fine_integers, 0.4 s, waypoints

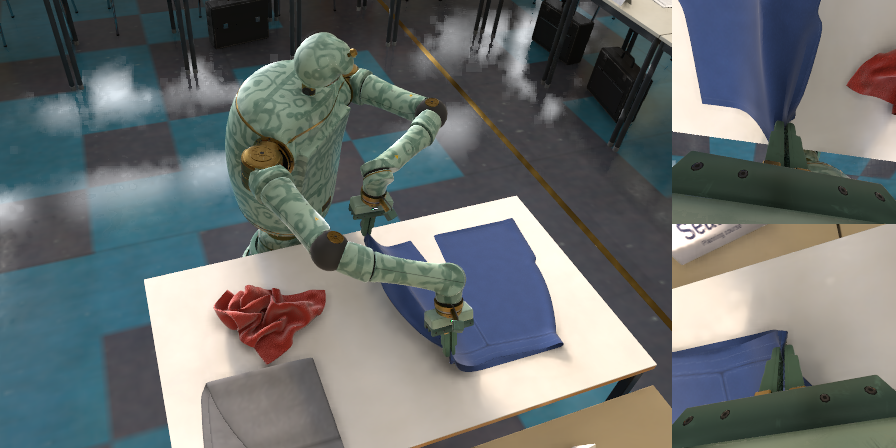R 666 -338 874, 25 -22 -94, -71 -70 -2, 5. L 334 -109 939, -5 -3 -100, -72 -69 6, 3. Base. Camera 738 -1258 2150, -28 65 -70, 90 43 4
66596,-33807,87446,27567,-11581,4845,464,33357,-10928,93913,28450,-12047,-503,279,0,0,0

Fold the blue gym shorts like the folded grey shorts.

66952,-33504,87957,27436,-11583,4828,0,34564,-9838,95660,28270,-11968,-759,0,5,9,5
